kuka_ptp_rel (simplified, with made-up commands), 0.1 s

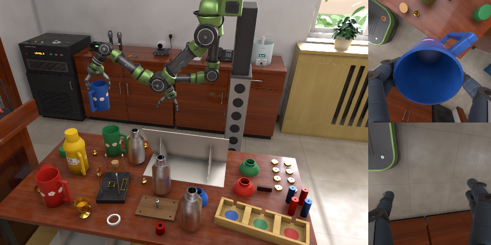R joints -8 -7 95 0 -115 0, 393 -175 748, 21 3 -98, 97 14 21, 126, tips 0 -75 146, 12 74 147, -12 74 147. L joints 1 36 90 -17 -89 -158, 697 264 1078, 1 0 -100, 87 49 0, 87, tips 0 52 145, 12 -52 147, -12 -52 147. Torso joints 668. Base. Camera -55 1630 1746, 15 -84 -52, -98 -18 1

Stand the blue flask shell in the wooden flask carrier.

L: PTP_REL {A1 2.15, A2 -0.51, A3 1.52, A4 0.12, A5 -0.88, A6 -0.39}
L: GRIP(72.2)
